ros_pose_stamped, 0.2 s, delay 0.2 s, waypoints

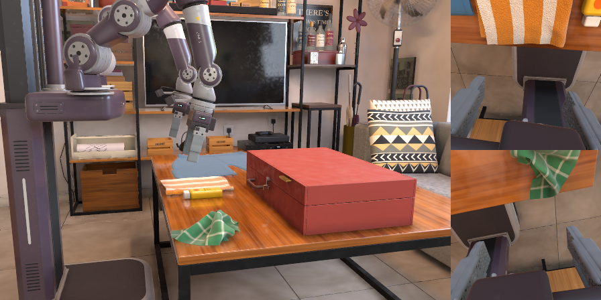R 328 -307 219, -25 1 -97, -2 -100 0, 94. L 328 100 227, -25 4 -97, -15 -99 0, 94. Base. Camera 169 -1345 423, 24 95 -18, 97 -24 0
right_pose: {position: {x: 0.3276, y: -0.3070, z: 0.2187}, orientation: {x: -0.992, y: 0.011, z: 0.126, w: 0.001}}
right_gripper: {position: 0.0938}
left_pose: {position: {x: 0.3278, y: 0.1000, z: 0.2269}, orientation: {x: -0.989, y: 0.073, z: 0.129, w: 0.011}}
left_gripper: {position: 0.0940}
base: {forward: 0.0000, left: 0.0000, turn_left: 0.000}

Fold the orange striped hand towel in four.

right_pose: {position: {x: 0.3380, y: -0.2700, z: 0.2062}, orientation: {x: -0.990, y: -0.078, z: 0.117, w: 0.002}}
right_gripper: {position: 0.0890}
left_pose: {position: {x: 0.3371, y: 0.1114, z: 0.2136}, orientation: {x: -0.981, y: 0.150, z: 0.118, w: 0.013}}
left_gripper: {position: 0.0889}
base: {forward: 0.0001, left: 0.0006, turn_left: 0.000}
